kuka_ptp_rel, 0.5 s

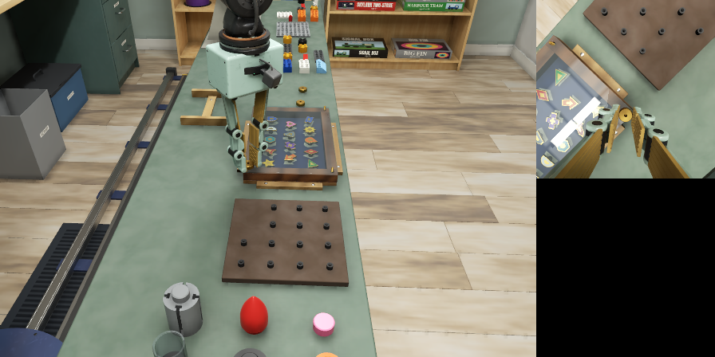R joints 24 35 115 0 30 -103, 652 -283 63, 0 0 -100, -98 19 0, 23. Torso joints 16. Base. Camera 124 -867 589, 57 57 -60, 70 -71 0

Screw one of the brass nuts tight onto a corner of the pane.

PTP_REL {A1 0.06, A2 0.01, A3 -0.01, A4 0.25, A5 -0.02, A6 43.92}
GRIP(14.8)
